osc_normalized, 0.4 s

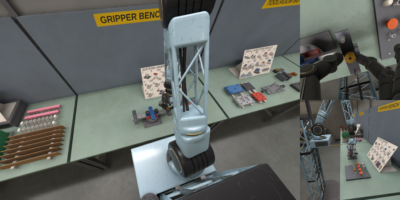R 443 -101 137, -1 -3 -100, -36 -93 3, 27, tips 0 -27 175, 30 101 174, 0 23 177, -30 95 176. Base. Head -17 54. Camera 10 182 921, 56 -17 -81, -29 -96 0

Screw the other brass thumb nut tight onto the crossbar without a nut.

[-0.004, -0.012, 0.118, 0.000, 0.000, 0.000, 0.58, 0.000, -0.012, 0.007, 0.000, 0.120, -0.082, 0.000, 0.017, 0.007, 0.000, 0.165, -0.101, 0.000, 0.000, 0.000, 0.000, 0.000]
